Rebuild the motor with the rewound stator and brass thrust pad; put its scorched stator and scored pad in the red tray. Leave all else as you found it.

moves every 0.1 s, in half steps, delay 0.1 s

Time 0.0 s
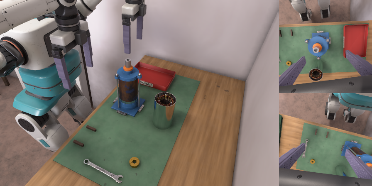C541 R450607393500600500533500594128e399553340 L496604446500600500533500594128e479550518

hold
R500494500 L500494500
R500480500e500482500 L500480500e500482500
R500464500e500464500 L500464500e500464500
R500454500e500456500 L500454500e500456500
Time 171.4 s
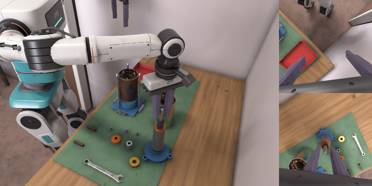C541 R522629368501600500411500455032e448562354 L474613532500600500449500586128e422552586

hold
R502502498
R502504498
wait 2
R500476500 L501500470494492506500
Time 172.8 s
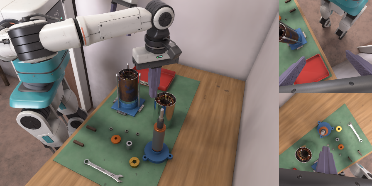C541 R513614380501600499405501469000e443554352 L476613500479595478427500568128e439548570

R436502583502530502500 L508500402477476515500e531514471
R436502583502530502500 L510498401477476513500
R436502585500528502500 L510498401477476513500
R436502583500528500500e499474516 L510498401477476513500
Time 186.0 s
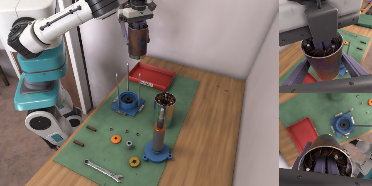C541 R500619474499600500416499446003e474547403 L501615471525558422405499469091e429560573

R510548538500492498500 L508538542498494498500
R510548538498492498500 L508538542498494498500
R508548538498492498500 L506538540498494498500
R508548536500492498500 L506538540500494498500
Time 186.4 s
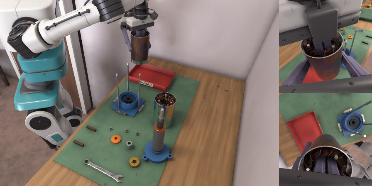C541 R503632482500600500419500442003e477554412 L504627480529558424407499464091e427568577

R508548536500492498500 L508538540500494498500e495530512
R510548536498492498500 L508538540498492498500e493528512
R510548538498492498500 L508538542498492498500
R510548536500492498500 L506538540500494498500
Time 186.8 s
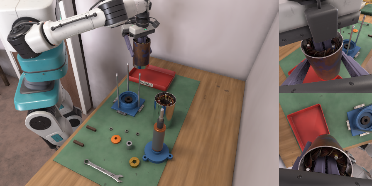C541 R505645491499600500422500437003e479562422 L506640489534558426409499459091e426576580

R507550528500494498500 L505540532500494498500
R505552520500494498500 L503544524498496498500
R502552510 L499542512
R500546500 L496536504
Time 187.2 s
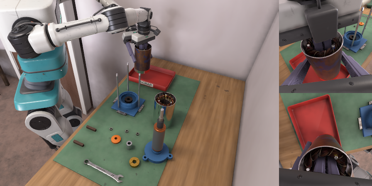C541 R507658499499600500425500434003e479572431 L508654497537558427411499454091e424585582

R498534494 L496526498
R498524494 L496514498
R498516496 L496506498
R498510494 L496502498
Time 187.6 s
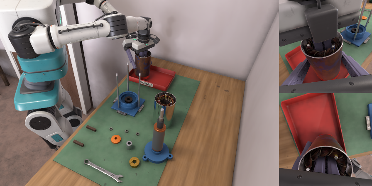C541 R508669499499600501425500433003e479578433 L509664497537558428411499454091e425592581

R500500494 L496492498
R500498494498500498495 L498498496500500498534
R500498494500500500500
L498498496500500500500
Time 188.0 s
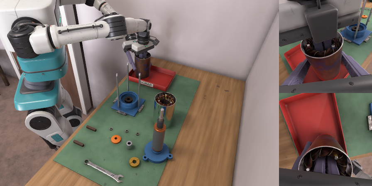C541 R507671499500600500426500433003e478579434 L509666497538557427411500454091e424595581

hold
hold
L494504496
hold
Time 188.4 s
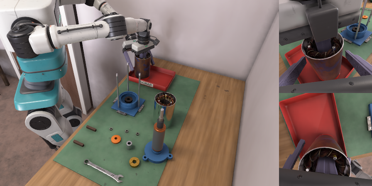C541 R508670499500600500425500433000e479579433 L509665497538557427412500453125e425594581

hold
hold
hold
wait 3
R500476500 L491484516
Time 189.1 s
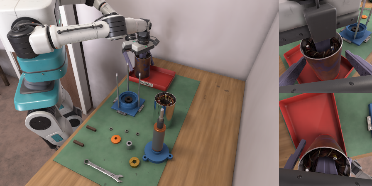C541 R507670499500600500426500433000e479579433 L508666497538557427411500454125e425595581

R500448500 L480470535
R500428500 L474458549
R498424500 L472456553
R500420500 L471454557
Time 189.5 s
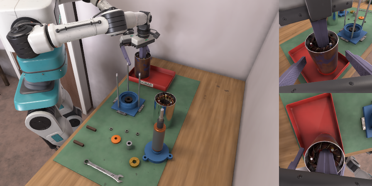C541 R507659499500600500426500433000e479574432 L504659505538557428411500454125e419591586

R500422498500500500510e492450496 L470456553500502502500e455468528
R495426486500496500507e495452486 L474458539508512504500
R491430468498494500519 L475462523514522507500
R485444441500490500500 L478468511520526509500
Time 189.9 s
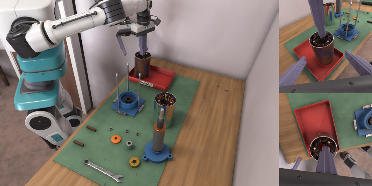C541 R507642497501600500427500432000e477564429 L497649515533561428409500459125e411583592

R478454419500484502532 L480472505522528507500
R474460407500482502500 L482474505524528507500
R474462405500482502510 L482474505524528507500
R474466405498482502500 L482472505524528505500
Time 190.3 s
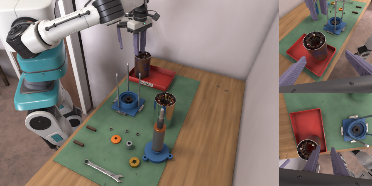C541 R502632479501600501435501424042e478555411 L493643517514574434402500479125e415574588

R474472403498482500500 L484472505524528503500
R474484401498480500500 L484472507524528501500
R473496399498480502500 L484472507524528501500
R473504399498482502500 L484472507524528499500e519458469
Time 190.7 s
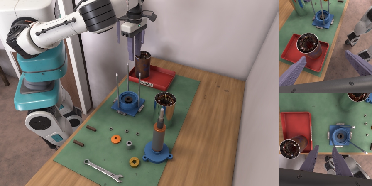C541 R496627457501600500447501415043e474552389 L489637518500585448400500500125e421566583

R474512405500482502500 L486472507522528497500
R479544429500486502500 L486470507522528497500
R488578458498492500500e492528466 L486470507524528497500
R495596482 L488470509524528495500
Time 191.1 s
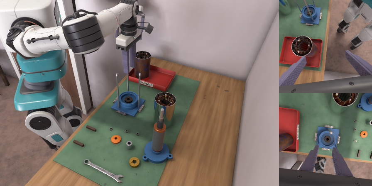C541 R491634439500600501457501410043e467557369 L486630520492593464402500522125e424558577

R500596494 L488470509522528493500
R500580500 L488470509522528491500
R500558500500500500500 L490470508522528489500
R500530500 L490468508522528489500
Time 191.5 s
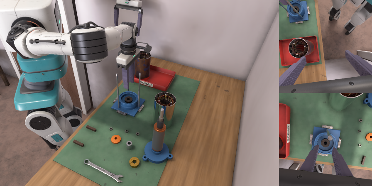C541 R491653438500600500458500409043e470564369 L484624522492598483409500542125e425551572

R500510500 L490468506520528489500
L490468504516530489500
L490466506514530491500e486472491
L492470504508524496500
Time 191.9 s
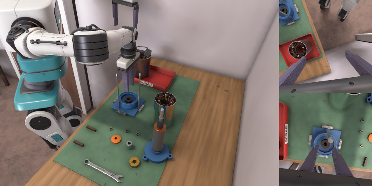C541 R491655438500600500457500409043e471566369 L482617523499600498421501562125e423544569

L492478500502518498500
L496490500500510500500
hold
L500500500
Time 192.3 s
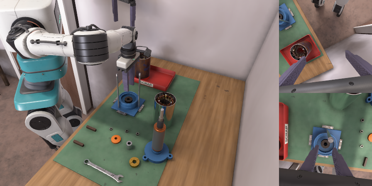C541 R491655438500600500457500409043e471566369 L480613523500600500429500570125e420541569

hold
hold
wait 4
R500514500
R502528500
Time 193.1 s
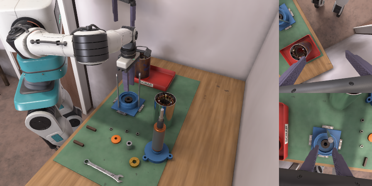C541 R491656438500600500457500409043e471566369 L480613523500600500429500570125e421542569

R502536500
R500538500
R498540500e509512512
R500540500e509512512
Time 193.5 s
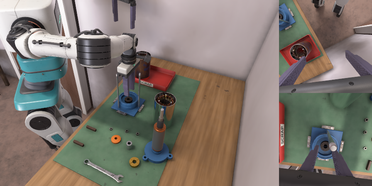C541 R491664438500600500457500410043e472569370 L480613523500600500429500570125e421542569

R500540500e506512506
R500540500
R500538500
R500534500
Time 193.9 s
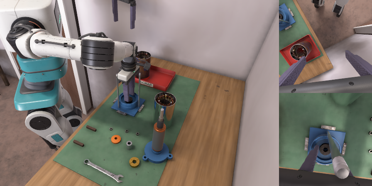C541 R491673438500600500457500410043e474572373 L480613523500600500429500570125e421541569

R500520500
hold
hold
R500500500500500500460
R500500500500500500460
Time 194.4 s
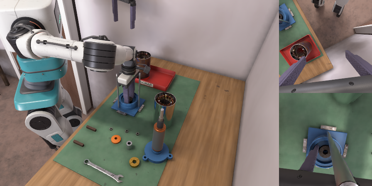C541 R491676438500600500458500409043e475574373 L480613523500600500429500570125e421541569

R500500500500500500460
hold
R500500500500500500490
R500500500500500500490
R500500500500500500490
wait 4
R500480500
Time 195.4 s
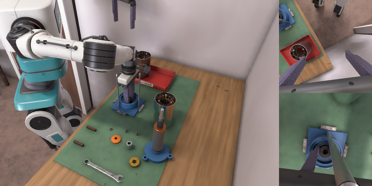C541 R491676438500600500458500409039e475574373 L480613523500600500429500570125e421541569

R500458500
R500446500 L500500500
R500444500
R500444500
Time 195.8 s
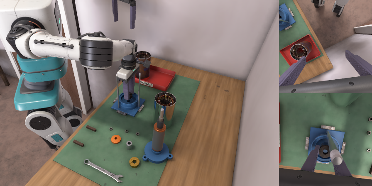C541 R491667438501600500458500409039e473571372 L480613523500600500429500570125e421541569

R502448504
R515462517
R530478535
R547496556e529494563
